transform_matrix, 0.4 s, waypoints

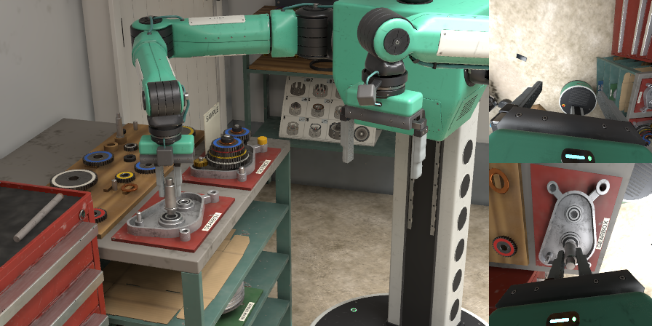R 594 -298 87, 0 -1 -100, -56 83 -1, 23. L 675 236 306, 0 0 -100, 0 -100 0, 110. Base. Camera 1765 771 836, -74 -55 -40, -58 81 -3
right matrix: -0.830 -0.558 0.004 0.594 -0.558 0.830 -0.006 -0.298 0.000 -0.007 -1.000 0.087; gripper: 0.023
left matrix: 1.000 0.001 -0.002 0.675 0.001 -1.000 0.001 0.236 -0.002 -0.001 -1.000 0.306; gripper: 0.110
base: 0.000 0.000 0.000

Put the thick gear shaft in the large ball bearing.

right matrix: -0.830 -0.558 0.003 0.595 -0.558 0.830 -0.006 -0.298 0.000 -0.007 -1.000 0.079; gripper: 0.000
left matrix: 1.000 0.001 -0.001 0.675 0.001 -1.000 0.000 0.236 -0.001 0.000 -1.000 0.307
